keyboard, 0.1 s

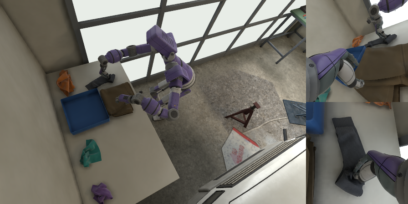R -237 1441 1013, 58 81 -10, -80 59 13, 0, tips 16 43 123, 22 57 125, 3 55 124, -13 52 122. L -65 1305 679, -16 99 5, 93 17 -31, 51, tips 15 -14 124, 21 -80 126, 4 -80 126, -12 -81 122. Base. Camera 1469, 13 87 47, 99 -15 0

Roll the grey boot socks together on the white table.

R> a1 w1 i1
